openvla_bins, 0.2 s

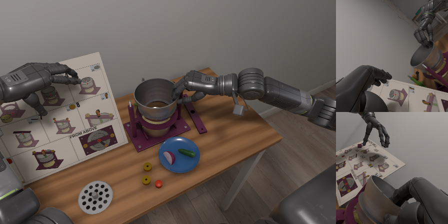R 28 -40 709, -62 43 66, -76 -54 -36, 0, tips 15 37 124, 23 52 125, 8 51 126, -10 43 56, -22 42 51. L -276 -41 574, 16 23 96, -69 72 -6, 96, tips 15 12 123, 21 -106 124, 4 -106 125, -13 -107 122, -28 -104 102. Base. Camera 666, 2 -67 -75

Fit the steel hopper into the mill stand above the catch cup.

128 129 130 128 128 128 0 128 128 128 128 128 128 128 128 128 128 128 128 128 128 128 128 128 128 128 128 128 255 128 128 128 128 128 128 128 128 128 128 128 128 128 128 128 128 128 128
